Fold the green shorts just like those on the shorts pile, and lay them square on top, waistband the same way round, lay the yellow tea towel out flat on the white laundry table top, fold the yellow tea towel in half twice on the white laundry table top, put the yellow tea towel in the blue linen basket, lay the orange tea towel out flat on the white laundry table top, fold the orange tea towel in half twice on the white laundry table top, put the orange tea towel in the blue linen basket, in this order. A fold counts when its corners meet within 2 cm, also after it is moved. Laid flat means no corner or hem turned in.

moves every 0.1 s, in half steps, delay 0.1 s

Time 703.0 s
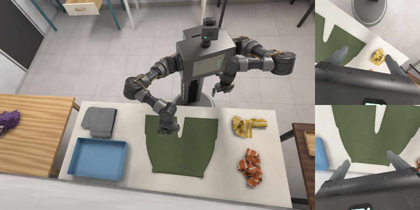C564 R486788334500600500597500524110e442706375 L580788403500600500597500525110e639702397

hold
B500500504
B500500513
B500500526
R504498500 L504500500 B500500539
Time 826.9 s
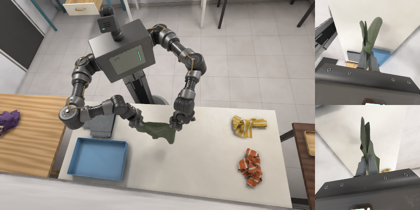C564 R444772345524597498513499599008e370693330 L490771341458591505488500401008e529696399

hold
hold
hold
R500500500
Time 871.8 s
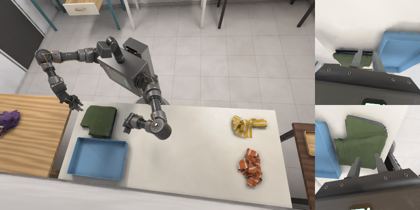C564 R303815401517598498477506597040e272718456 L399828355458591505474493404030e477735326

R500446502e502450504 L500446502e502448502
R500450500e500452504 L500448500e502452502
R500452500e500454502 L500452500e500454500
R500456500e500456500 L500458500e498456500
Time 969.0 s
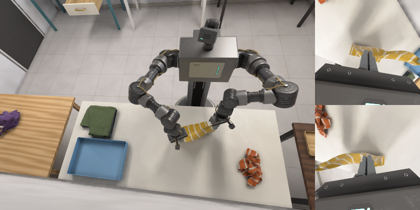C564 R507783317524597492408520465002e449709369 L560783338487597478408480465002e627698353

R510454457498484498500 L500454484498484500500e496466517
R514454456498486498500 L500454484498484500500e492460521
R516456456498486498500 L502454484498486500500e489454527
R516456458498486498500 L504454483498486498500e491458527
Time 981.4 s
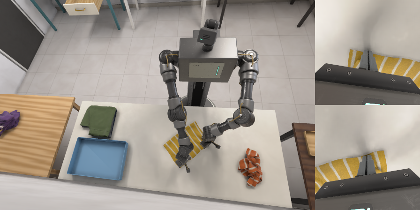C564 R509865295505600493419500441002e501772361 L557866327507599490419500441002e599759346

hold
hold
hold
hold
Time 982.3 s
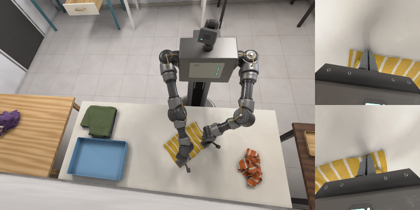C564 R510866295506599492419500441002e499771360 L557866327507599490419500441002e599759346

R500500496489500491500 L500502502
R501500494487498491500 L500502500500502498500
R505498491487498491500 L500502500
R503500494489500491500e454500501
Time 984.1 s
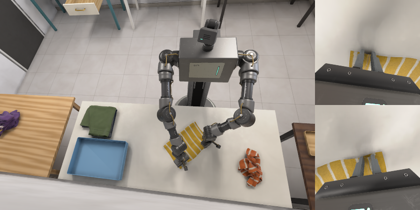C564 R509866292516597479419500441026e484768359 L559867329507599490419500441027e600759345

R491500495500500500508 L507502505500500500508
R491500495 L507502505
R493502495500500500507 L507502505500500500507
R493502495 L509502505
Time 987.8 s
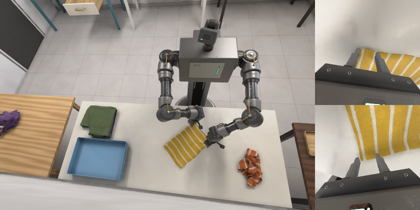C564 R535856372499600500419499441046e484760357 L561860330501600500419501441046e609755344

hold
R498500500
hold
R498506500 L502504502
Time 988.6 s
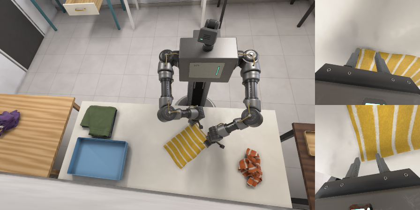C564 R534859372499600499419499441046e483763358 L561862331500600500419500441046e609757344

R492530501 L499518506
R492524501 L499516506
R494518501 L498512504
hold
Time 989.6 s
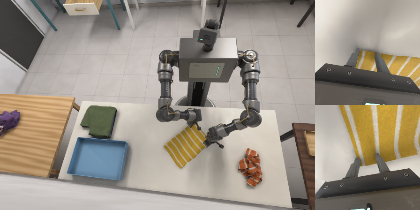C564 R533866372500600500420500441046e481767359 L561866332500600500419500441046e609760344

R500504500 L500506500
R500504500 L500506500
R500506500 L500506500
L500506500
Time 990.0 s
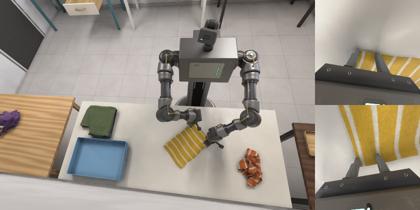C564 R533867372500600500420500441046e481768359 L561867332500600500419500441046e608760345

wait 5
R500504500
hold
hold
hold
R498504500500500500495 L500504500502500500495
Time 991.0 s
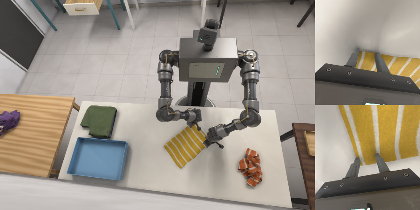C564 R533867372500600500420500441046e481768359 L561867332500600500419500441046e608761345

R496506498 L498506498
R494504497500500500490 L496506496500500500494
R491504495 L494504497
R493506495500500502496 L494504497500500500495
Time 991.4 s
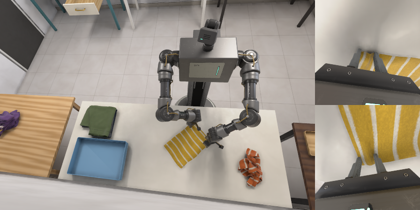C564 R532867372501600500419501441036e480768359 L561867332500600500419500441036e608761345

R493504493 L493506495
R491504495500500502494 L493506495500500500496
R491506495 L493506495
R491506495500500500495 L495504494500500500495
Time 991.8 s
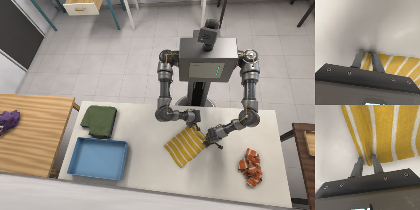C564 R531867371500600501419501441027e479767359 L559867331499600500419500441027e606761345

R491504493 L495504494
R491504493500500500495 L495506494500500498495
R491506495 L493506495
R491506495498500502495 L495506494500500500495
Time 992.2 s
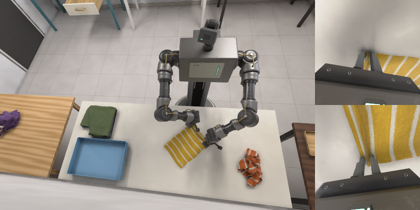C564 R530867370501600501420501441018e477767359 L558867330500600501419500441018e605761345

R491504495 L493504495
R493506495500500500493 L495506494500500500493
R496506496500500500493 L498506496500500500493
hold
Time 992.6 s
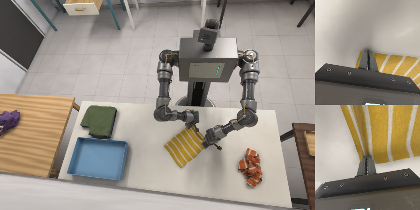C564 R529867369501600500420500441004e477767359 L557867329499600501419500441004e604761345

hold
hold
R498504500
hold
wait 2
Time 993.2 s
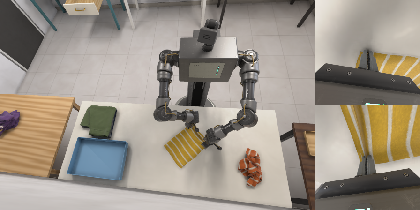C564 R529867369501600500420500441004e477767359 L557867329499600501419500441004e604761345

hold
R498506500 L500504498
hold
L500506498
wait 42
R498504498 L500504498
R498500498 L500500498
R496494496 L498494496
R494484497 L495484494498500498500
R493476495502502502495 L491476495
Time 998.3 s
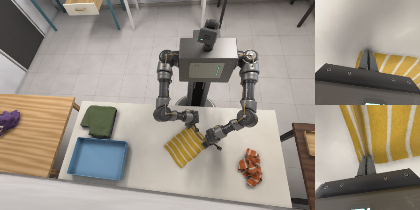C564 R528866369500600500419500441003e476765359 L557866329499600501419500441004e604760345

R491474495 L491472495
R491476495 L493474495
R496480496 L495480494
R498486496 L496486496
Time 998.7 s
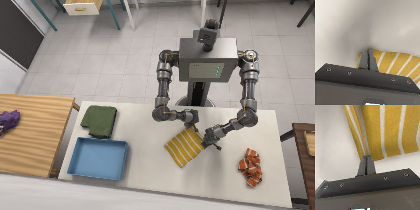C564 R527861368500600501419500441002e475761358 L555861328500600500419500441004e603757344

R498492498
L498498500
hold
hold
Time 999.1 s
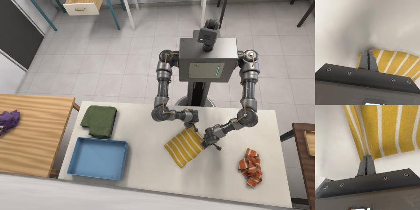C564 R526859367500600501419500441002e474761358 L555860327500600500419500441004e603756344

hold
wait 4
R496494496500498500504 L498494500500498500497
R491486495498498498500 L496486498
R487476491498498498500 L493476495500498502500
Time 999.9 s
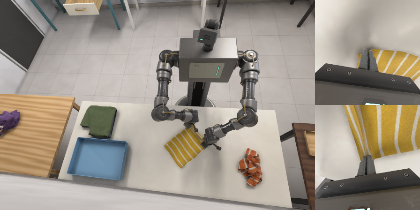C564 R525858367500600500420500441002e473759358 L554858327500600500420500440003e603755344

R485470489498498498500 L489468493502496502504
R483466488496496498500 L489464491502496502500
R483466488496496498500 L489466491502496502500
R483466488498496498500 L489466493504496502500
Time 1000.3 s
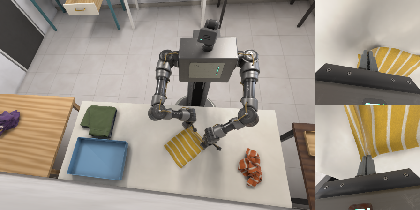C564 R522851364501600498421500439002e468754358 L552851326498600502421500438003e602751344

R483466488498496498500 L489468491504496502500
R487472491498496498500 L489472493
R491480493498498498500 L494480497500498502500
R496490496 L498488498
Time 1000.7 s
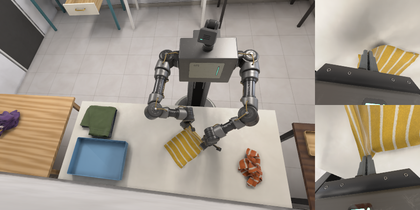C564 R519846362503600496423500437002e463749359 L550846324497600503423500437003e602748344

hold
hold
hold
R496490498500498500500 L498490500500498500500
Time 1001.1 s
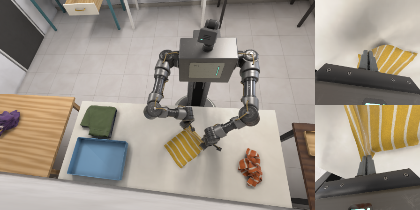C564 R519845362503600496423500437002e463749359 L550845324497600503423500436003e602748344

R490476497498496498500 L494476503502496502500
R485462493498494498500 L492462503502494502500
R481452494498492498500 L492452503502492502500
R479444492498490498500e471448509 L494444505502492502500e508460499
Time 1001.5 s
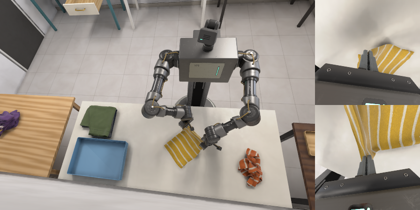C564 R516838361504600495425500434002e459743360 L549838324496600504425500433003e603744343

R481444494498490498500e473448511 L497444506504490504500
R483444496498490498500e473452513 L499444506504490504500
R488444497500490498500e473456513 L501444508504490502500
R490440497500488498500e477450514 L501440506502488502500
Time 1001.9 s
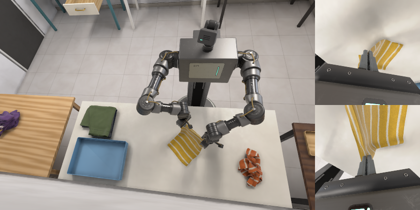C564 R513826359507600494430500428002e453732362 L548826326493600506430500428003e606736343

R494444499500486496500 L501442510504488502500
R498446502500484496500 L506444516506486501500e516460502
R500444504502482496500 L510444519506484499500e515450505
R501448506504482496500 L515450527506482497500e523452506
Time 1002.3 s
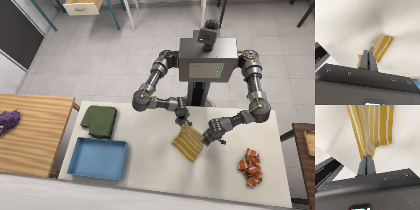C564 R512814360510599494439502421002e448723365 L549814328492599509438502421003e610727344

R503454506504482496500 L517454530506482499500e529454507
R503454506504482496500 L519454532506484499500e529456507
R503458510504482496500 L522458536506484499500e531464507
R503460510504482496500 L524460540506484497500
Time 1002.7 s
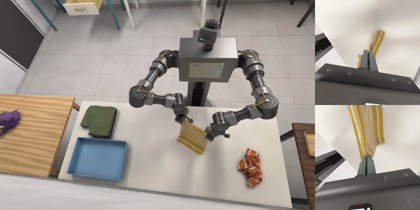C564 R512805361514599498450506414002e445717369 L553805335491599511449505414003e616718345

R503466512504482496500 L524464542506484497500
R505468512504480496500 L524466544506482499500
R505472514506478495500 L523472546508480501500e541480508
R508474515506478495500 L525476548508480501500e539472512
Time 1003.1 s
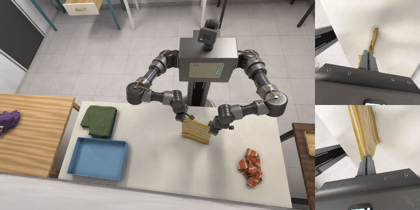C564 R513798363517598503463509407002e443713371 L558798344490599514460509409003e624714346

R512476517506478495500 L525476550508480499500e537480510
R514480519506478497500 L523480552508480499500e539490508
R514482519506478497500 L523482552506480501500
R516486519506480497500 L523486552506482501500
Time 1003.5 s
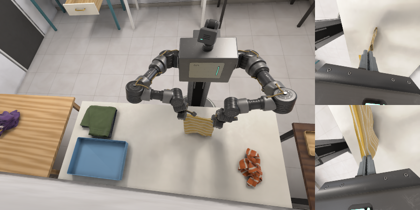C564 R516793367519598510479514403002e444711371 L563793355487598517474513404003e632711348

R516488519504482496500 L523488550506482501500
R514492517504484496500 L518492542506486499500
R509496513504488498500 L513496531506490499500
R503500508502494500500 L506498518
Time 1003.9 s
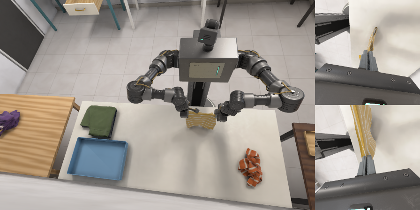C564 R519792371519597515490517402002e445710371 L567792364485597519484517403003e638711350

hold
L500500500
R500500500
hold
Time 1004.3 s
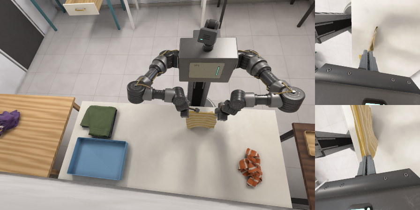C564 R519792371519597515491517402002e446710371 L568792365485597520485518403003e639712350

hold
hold
hold
hold
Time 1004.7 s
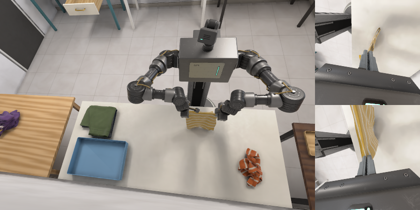C564 R519792371519597515491517402002e446710371 L568792365485597520485517403003e639712350

hold
hold
hold
hold
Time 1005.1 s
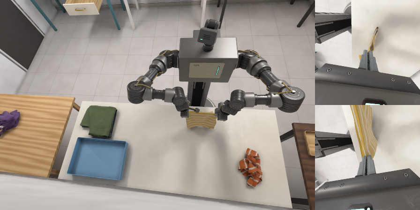C564 R519792371519597515491517402002e446710371 L568792365485597520485517403003e639712350

hold
hold
hold
hold
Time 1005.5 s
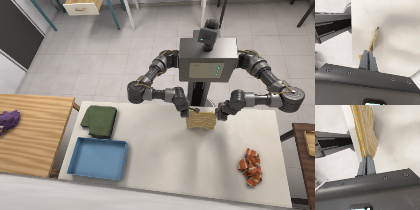C564 R519792371519597515491517402002e446710371 L568792365485597520485517403003e639712350

hold
hold
hold
hold
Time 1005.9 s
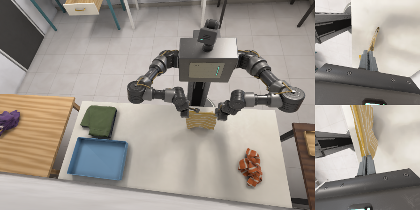C564 R519792371519597515491517402002e446710371 L568792365485597520485517403003e639712350

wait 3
R499508494 L499508494498498500500
R499518486498500500500 L499518488
R498528478496500500500 L498530478496500500500
R497536470494500501500 L497536470494500501500
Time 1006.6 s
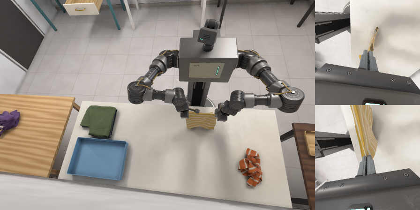C564 R519794369519597514491516402002e446713370 L567794363485597519485516402003e638714349

R496538464494500503500 L496538464494498499500
R496536460494500503500 L496536462494498499500
R496532460494500503500 L496532462494498497500
R494530458494502505500 L496530458494498497500e481510494
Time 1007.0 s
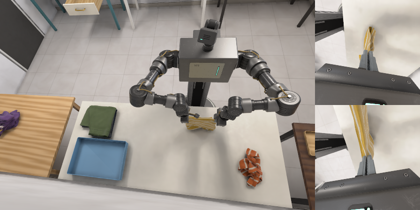C564 R518802361518598511491513401002e448718367 L567802355485598515486513402003e636719347

R494530458494502505500 L494528456492500497500e481508494
R494530458494500505500 L494530456492500499500e483514494
R496530460494500505500 L496532460494498499500e485518493
R496532460494502503500 L496532460494498499500
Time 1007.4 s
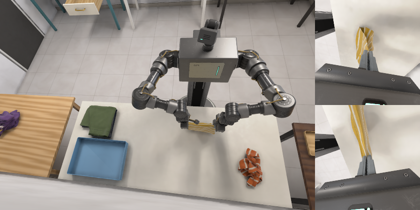C564 R517808352515599507490509401002e451721365 L565808347487599510487508401003e632722345

R496532460492502503500 L496532460494498499500
R494532460492500503500 L494532460494500499500
R494534462494500503500 L494532462494500499500
R496534462494500503500 L496534462492498499500
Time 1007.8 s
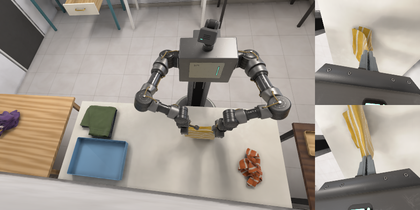C564 R516815344513599503489504401002e454726363 L564815338488599506487505401003e628726344

R496532462494500503500 L496534462492498499500
R496532462494500503500 L496532462494500499500
R496534462496502502500 L496534462496500498500
R496534462e517514492 L496534462
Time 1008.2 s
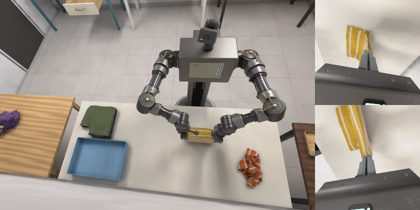C564 R515823336511599500488501401002e457731361 L563823330490599502488501401003e625731343

R494534462498500500500 L494534462
R496532462 L496534464
R496534464 L496532462
R496534464 L496532464
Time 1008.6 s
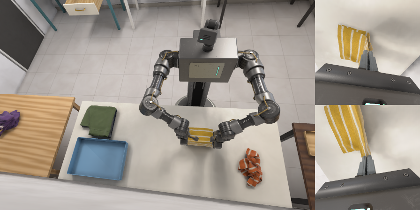C564 R514830328511599499488500401002e461735359 L563830322490599501488500401003e621736342

R494534464 L496534464e476520498
R495532466 L496534464e474520499
R497526470 L495528470e476516498
R498520478 L498518480
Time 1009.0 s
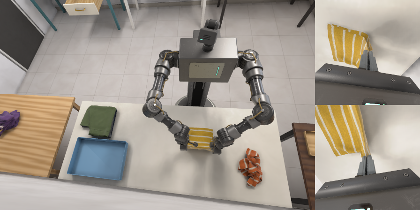C564 R513837320511599499488500401002e465740358 L562837314490599501488500401003e615741342

R499510490 L499510490
hold
hold
hold
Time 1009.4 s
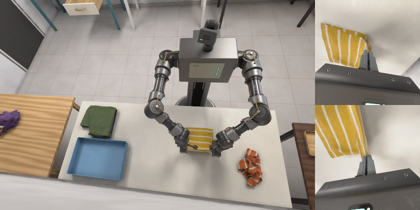C564 R513839318511599499488500401002e466741358 L561839312490599501488500401003e614741342

hold
R499506494498500500500 L499504494498500500500
R499512488496500502500 L499510488496500500500
R496520480494500503500 L496518482494498499500
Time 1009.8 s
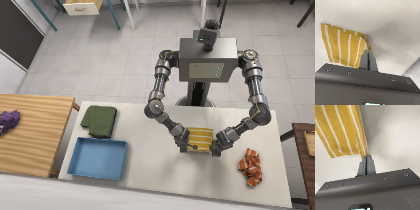C564 R513840318510599498488499401002e467742357 L561840312490599500488499401003e614742342

R496524476492500503500 L496524476492498499500
R495526472490502503500 L495524472490500501500
R495524472490502503500 L497524470490500501500
R497524470490502501500 L499524470490498499500
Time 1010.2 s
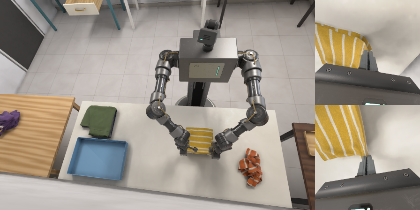C564 R512845312508599492487493401002e470745357 L560844306490599495489493401003e611746342

R497524472490500501500 L497524470490498499500
R497524470488500503500 L495524472488500499500
R495522470488500503500 L495522470488500501500
R495522470488502503500 L497522470488498501500
